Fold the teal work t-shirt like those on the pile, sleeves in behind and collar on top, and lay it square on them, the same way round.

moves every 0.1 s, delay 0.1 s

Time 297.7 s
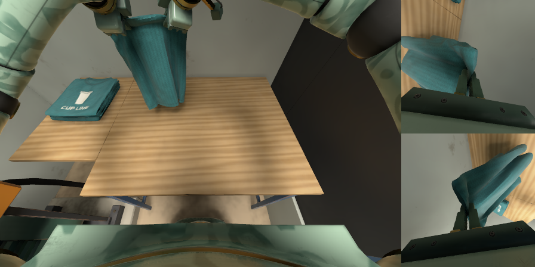C555 R474536377452553569498578438006e566516307 L446535379494554584502416555007e399544297 E500555

R504496518510507506500 L504497531512510502500
R502495518511506504500 L503497532512509500500
R503496520512505502500 L504497533512508499500
R503497522513504500500 L504497534513507498500
R503498523514504499500e491508502 L504499535512506498500
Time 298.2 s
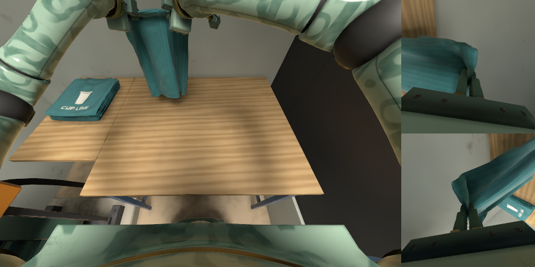C555 R475534388456535583486588455006e563522309 L448534397509535593511407534007e401549298 E500555

R502498521513504499500e490510502 L503499532511506498500
R502498519512503498500e490511502 L503499528510505497500
R502498514509503499500 L502499521508503498500
R503498509506502499500 L501499514506502499500
R502498503504501499500 L500498508
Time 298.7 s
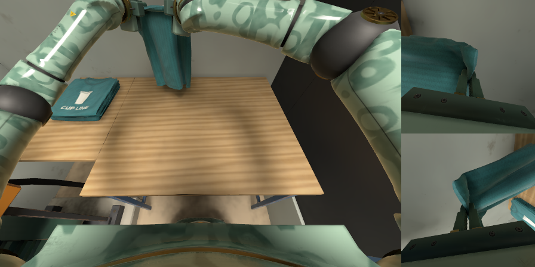C555 R476534399462519590486595474006e558526309 L451534412519519596510402518007e407550301 E500555

R501499500 L499499503
hold
hold
hold
hold
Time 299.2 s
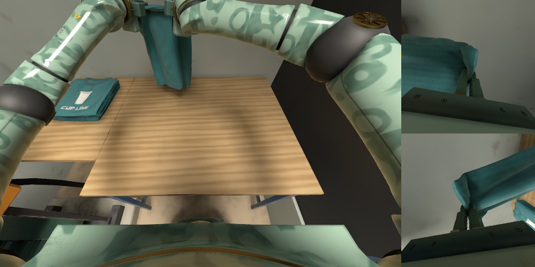C555 R476534400462517591487596476006e557526310 L451534414520517596510402516007e407550301 E500555

hold
hold
hold
hold
hold
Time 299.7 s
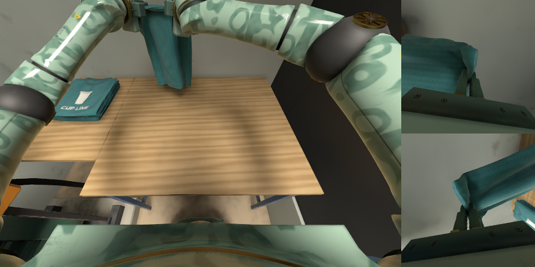C555 R476534400462517591487596476006e557526310 L451534414520517596510402516007e407550301 E500555

hold
hold
hold
hold
hold
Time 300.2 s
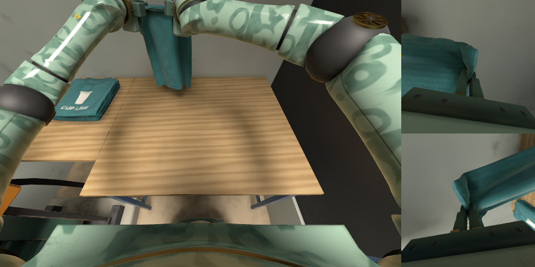C555 R476534400462517591487596476006e557526310 L451534414520517596510402516007e407550301 E500555

hold
hold
hold
hold
hold
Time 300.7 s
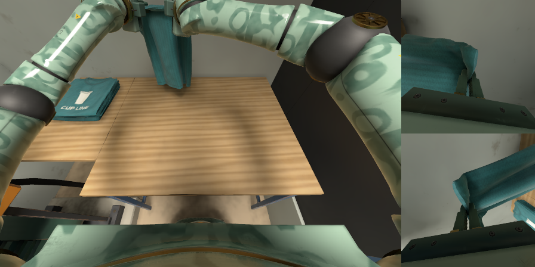C555 R476534400462517591487596476006e557526310 L451534414520517596510402516007e407550301 E500555

hold
hold
hold
hold
hold
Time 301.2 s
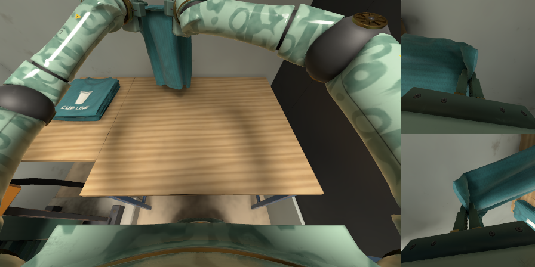C555 R476534400462517591487596476006e557526310 L451534414520517596510402516007e407550301 E500555

hold
hold
hold
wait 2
Le508511502
L500499500e516520503
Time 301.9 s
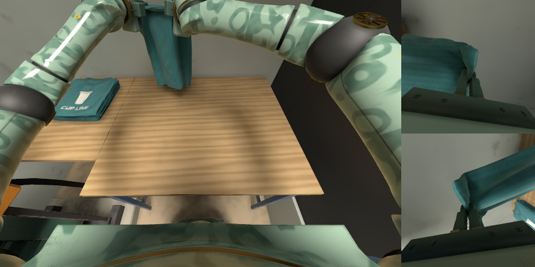C555 R475534400462517591487596476006e557526310 L451534414520517596510402516007e408552301 E500555

Le520522502
Le522520502
L499499500e523519502
Le525518502
Le527516502
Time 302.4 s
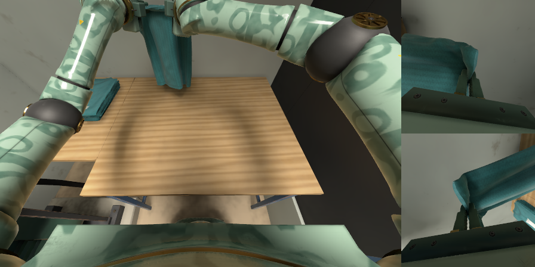C555 R476534400462517591487596476006e557526310 L451534414520517596509402516007e417561302 E500555

L500499500e529513502
Le523509501
hold
hold
hold
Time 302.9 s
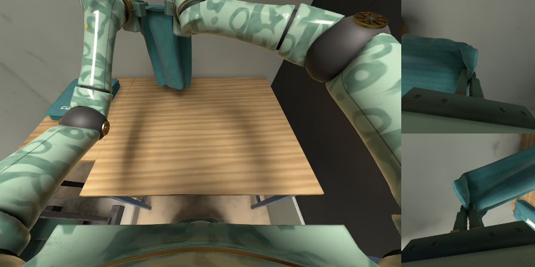C555 R476534399462517591487596476006e557526310 L451534414520517596509402516007e428567303 E500555

hold
hold
hold
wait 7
L500497500e504500501
L500495500501500500500e511500501
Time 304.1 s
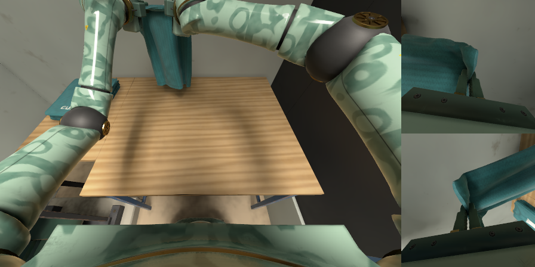C555 R476534399462517591487596476006e557526310 L450534414519517597509402516007e429567303 E500555

L501493500e520501501
L500494500e528502501
L500500501e530502501
L501504501500500499500e525502499
L500503500e515501499
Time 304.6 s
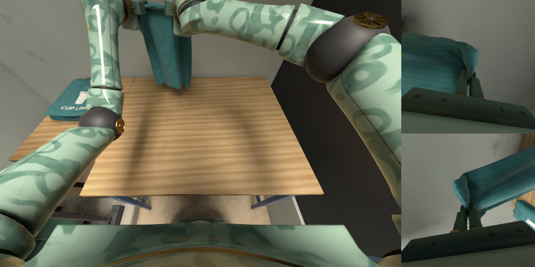C555 R476534400462517591486596476006e557526309 L451533414520517596510402516007e442568303 E500555

L499500500500499500500
hold
L500498500
hold
hold
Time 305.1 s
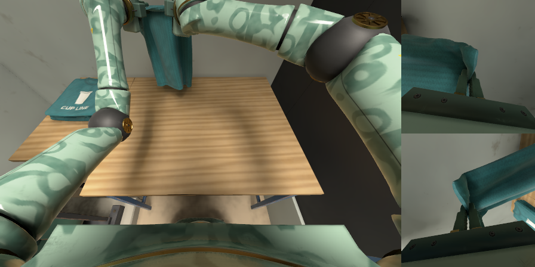C555 R476534400462517591487596476006e557526310 L451534414520518596510402516007e443568303 E500555

hold
L499496500e505498501
L499494500501499499500e515496501
L499494500e523494500
L500497500e526493499
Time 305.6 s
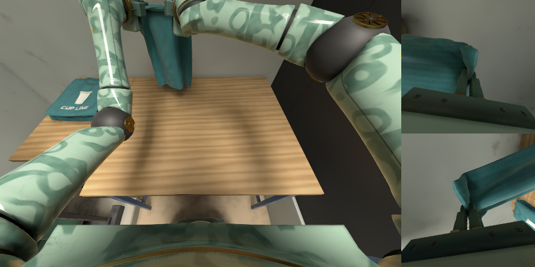C555 R476534399462517591487596476006e557526309 L450533414520517596509402516007e449566303 E500555

L502501499500500500500e521494499
Le511497499
hold
hold
hold
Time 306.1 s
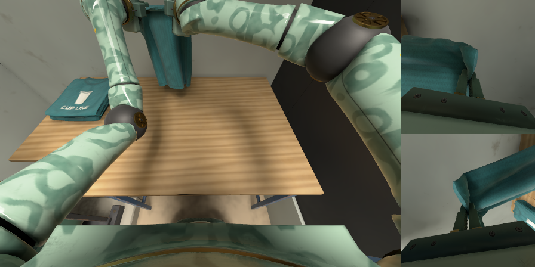C555 R476534399462517591487596476006e557526310 L451534414520518596509402516007e455565303 E500555

L500497500
hold
hold
B501501501
B502502504
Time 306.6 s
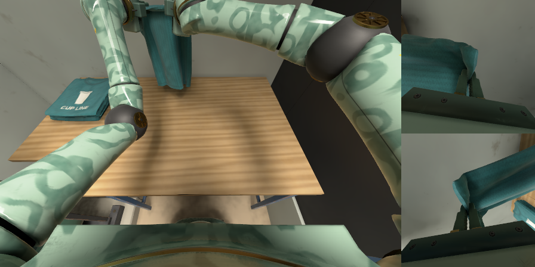C555 R476534399462517591487596476006e557526310 L451534414520518596509402516007e455565303 E500555

B504503508
B507504511
B509506514
B511507516
B513508519
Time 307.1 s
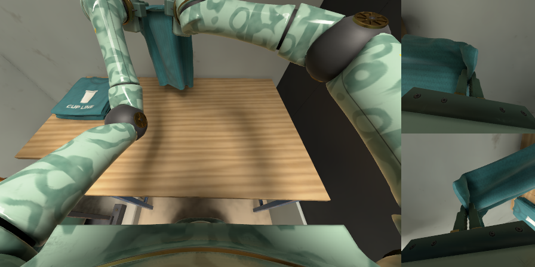C555 R476534399462517591486596476006e556526311 L451534414520518596510402516007e454565303 E500555

B514510522
B515511524
B517512527
B518513529
B519513530
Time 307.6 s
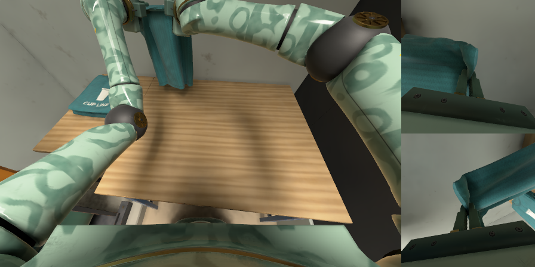C555 R476534399462517591486596476006e555526311 L451534414520518596510402516007e453565304 E500555

B520514531
B520515532
B521515533
B521514533
B521515533
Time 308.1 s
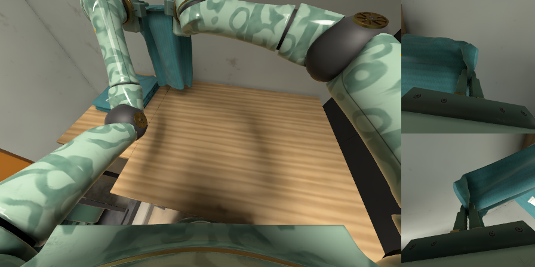C555 R476534399462517591486596476006e555526311 L451534414520518596509402516007e453565304 E500555

B521515533
B521514533
B520514532
B519514530
B518513529
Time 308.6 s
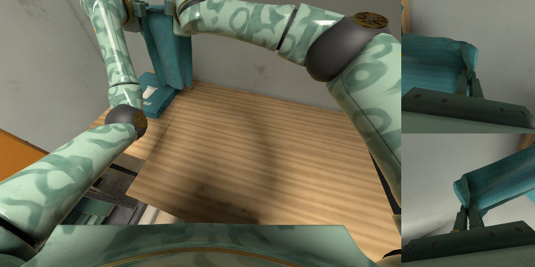C555 R476534399462517591486596476006e555526311 L451534414520518596510402517007e453565303 E500555

B517512527
B516511525
B514510522
B513509520
B511507518
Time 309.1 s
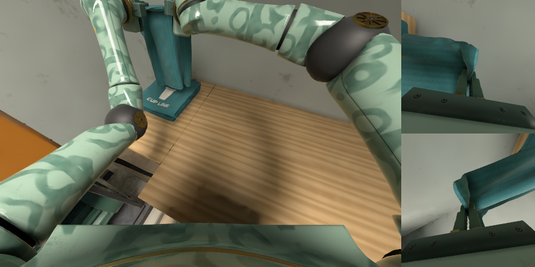C555 R476534399462517591486596476006e556526311 L451535414520518596510402516007e454565303 E500555

B509506514
B507505511
B505503508
B503502505
hold
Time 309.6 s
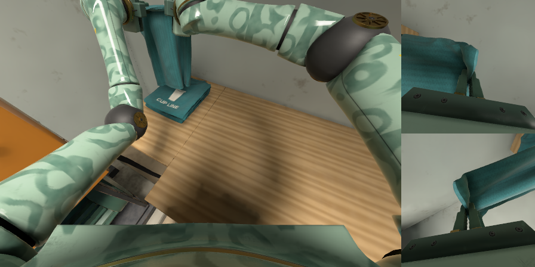C555 R476534399462517591486596476006e558526309 L451534414520518596510402516007e455565303 E500555

hold
R500499499 L500499499500500500500
R500499499 L500499499
E501499
E509485
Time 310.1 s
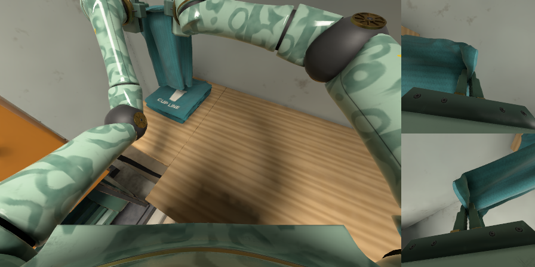C555 R475534400462517591486596476006e557526309 L451535414520519596510402517007e455565303 E500555

E523461
E536439
E538435
E527453
hold
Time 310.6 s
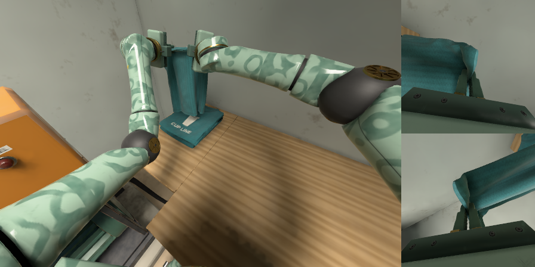C543 R496538399474517595484596478006e566530300 L473539416532519593512402516007e464569306 E507543

hold
hold
hold
hold
hold
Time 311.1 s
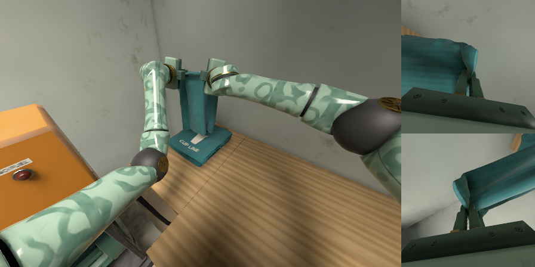C538 R504539398478517596482596479006e569532295 L482540416536519591513402515007e467571306 E510538

hold
hold
hold
R504498497 L502495499501499499500
R503497492500501500500 L500492495502499498500e496505500
R482492469 L480488473e483522496
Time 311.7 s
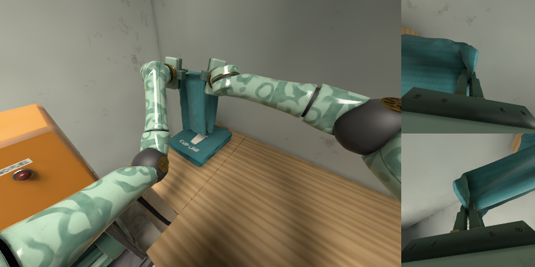C538 R505539397479517596482596479006e570532295 L482539415536517592512402514007e467572306 E510538

R458488447 L458485449e483530491
R453487443 L454485445e491523491
R466490457 L465488459
R504491502 L503490504
R540491546e513494497 L539490547
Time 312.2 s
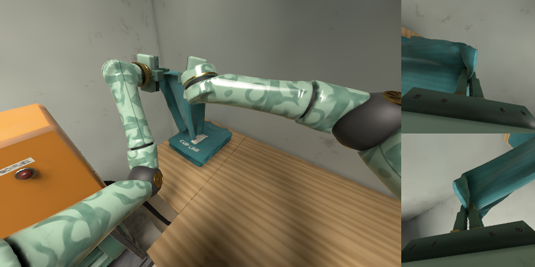C538 R490534379480517596482596479006e568529296 L468533398536517592511402513007e463580304 E510538

R555496562 L553496562
R553502557 L549501557
R531502532 L526501532
R505499502 L501499502e503498500
R480496473 L478495473e504521491
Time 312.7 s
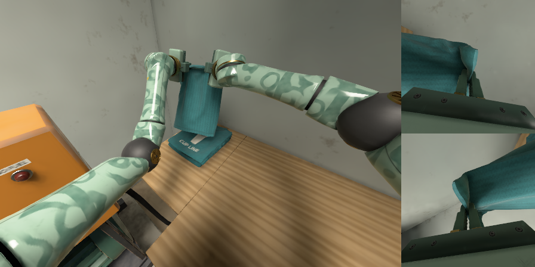C538 R508534400479518596482596478006e570529295 L486534419537517591512402514007e462566309 E510538

R462494451 L460492451e501532487
R446499433e492496500 L445496435e498538483
R436506424e478499502 L436504426500500499500e496537482
R472502467 L471501467
R528491532 L527491533
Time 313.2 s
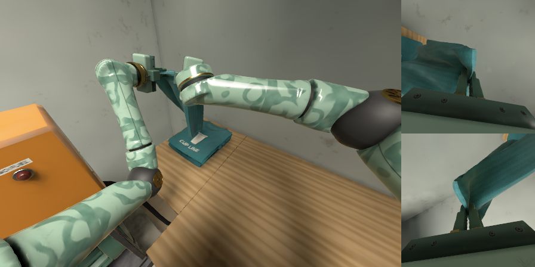C538 R485534373480517596482596479006e566529296 L463534392536516592511401513007e463583303 E510538

R562497569 L560497570e502466517
R566517571 L561517569e503470513
R554530558 L549529557e501475510
R542533545 L536533545
R535541536500500500500 L528540535500499500500
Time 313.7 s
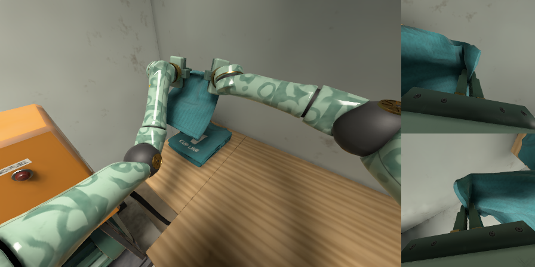C538 R512544405479518596482596478006e569535296 L491544425537518591512402514007e462566310 E510538

R522573520493502505500 L515572518496499504500
R505610501485504511500e487551500 L499608499491500508500
R489634484479506514500e479558496 L484633483486501511500
R480633474476507514500 L476631474484501512500
R485581478484505509500 L482579478489501508500
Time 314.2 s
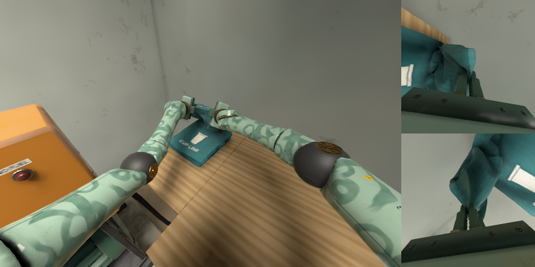C538 R511601404481541589462581455006e558561294 L489601423534541585527409532007e457580305 E510538

R495523488 L491521489
hold
R503499498
L499498500
hold
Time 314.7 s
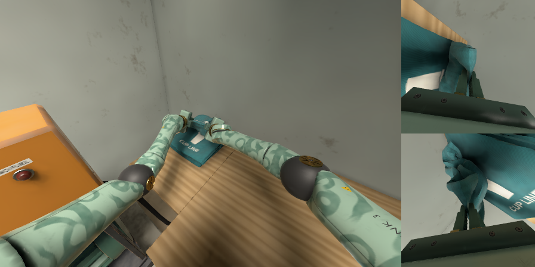C538 R509607401481545587459577451006e557564294 L487607420533545583530411535007e456584303 E510538

hold
hold
hold
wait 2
Le505498500
Le510497499
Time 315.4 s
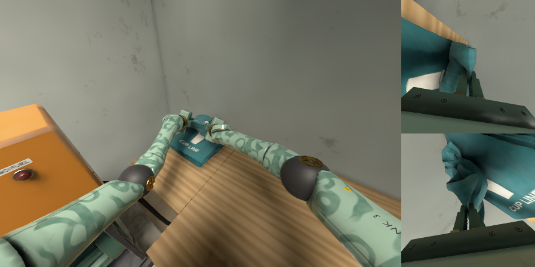C538 R509607402481545587459577451006e557564294 L487607420533545583530411536007e457584303 E510538

Le514496499
Le515495499
L500498500e514495499
Le514494500
Le514493500
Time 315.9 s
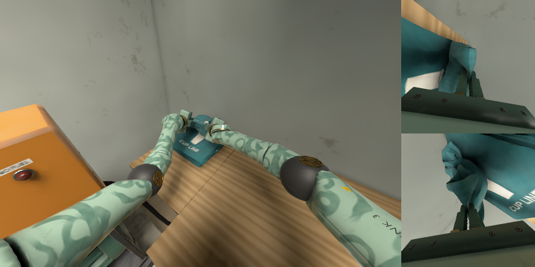C538 R509607402481545587459577451006e557564294 L487607421533544583530411536007e464581303 E510538

Le512492500
L500499500
hold
hold
hold
R501501498499500500500 L498501497499500501500
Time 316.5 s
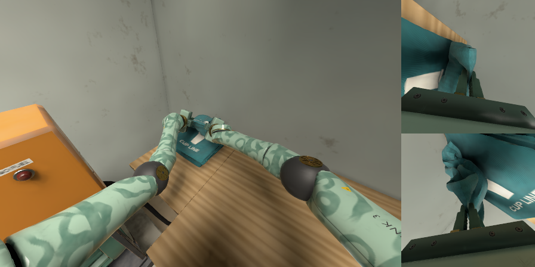C538 R509607402481545587459577451006e557564294 L487607421533544583529411536007e467579303 E510538

R499504496 L496504495
R497507493499501500500 L494507493498500501500
R494510490498501501500 L492509490497500502500
R492512488 L490512488496500503500
R491513486498501501500 L488513487496500503500e496516492
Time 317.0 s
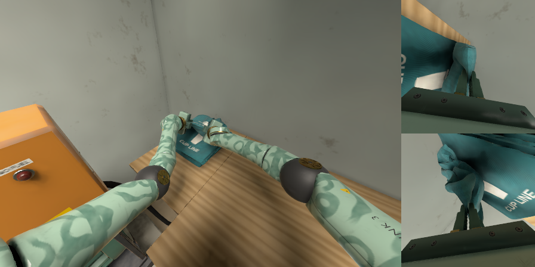C538 R506611398481547586458576450006e557567293 L484611417532549581532414539007e468583299 E510538

R489514485496501501500 L487514486496501503500e492519491
R488514485495501502500 L487514486496501503500e491517491
R488513485495502502500 L488514486495500503500e491514492
R488513485494502502500 L488514485495500504500
R488513485493502503500 L487513485495501504500
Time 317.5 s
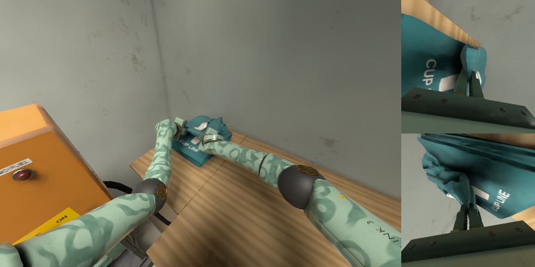C538 R501618391482552584455571446006e556570292 L478617410531556577537418545007e465590296 E510538

R488512485493502503500 L487513485495501503500e494510493
R488511485494502502500 L488512486495501503500e490511493
R489509487494502501500 L490509487495501503500e493509495
R493506490495501501500 L492506490496501503500
R495503493497501501500 L495504493
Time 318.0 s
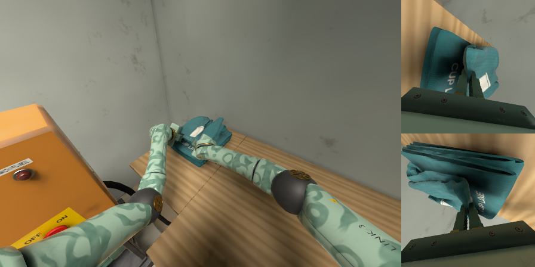C538 R494625383484562577450562440006e553573291 L472624402528565571543426551007e462596291 E510538

R498501496 L497502496499500501500
R499500498
hold
hold
hold
hold
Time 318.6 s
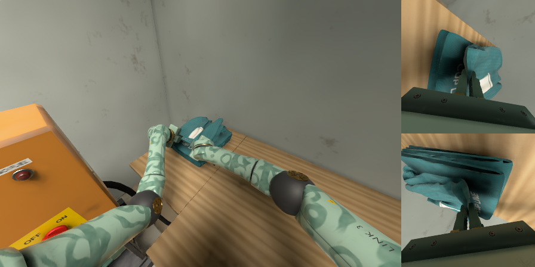C538 R493625382484563576449561439006e552573290 L471625401528566570543427552007e462597291 E510538

R500499499499500500518
L500500499
R500499499
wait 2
R501500499
R503501499
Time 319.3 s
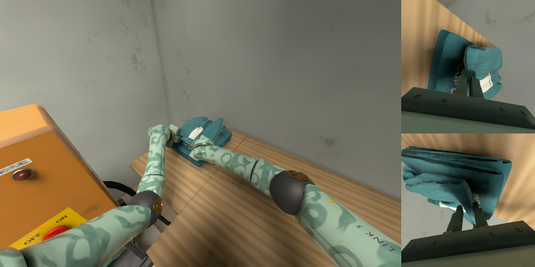C538 R493625382484563576449561439024e552573290 L470625401528566570543427552007e462597291 E510538

R504502499
R505503498
R507505497
R509505497
R508504498
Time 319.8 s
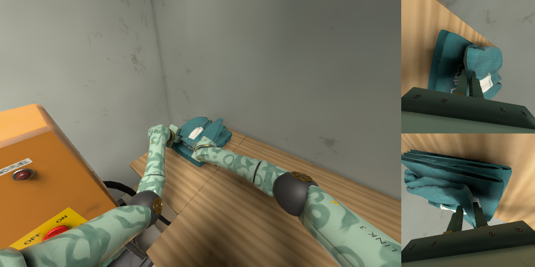C538 R496628381484563576449561439024e556574290 L471625401528566570543427552007e462597291 E510538

R507503499e507499500
R506503499e506499500
R504502499e504500500
R503502499500500500500e502501499
Re501500499 L500499500
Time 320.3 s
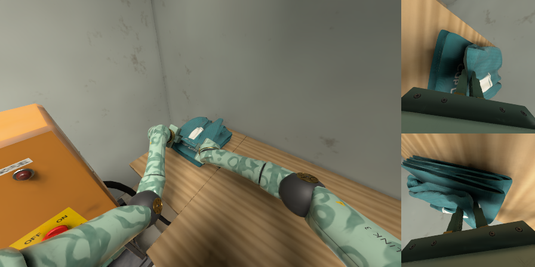C538 R499629381483563576449560439024e559575290 L471625401528566570543427552007e462597291 E510538

hold
hold
hold
R500501501500500500476
R500502502
hold
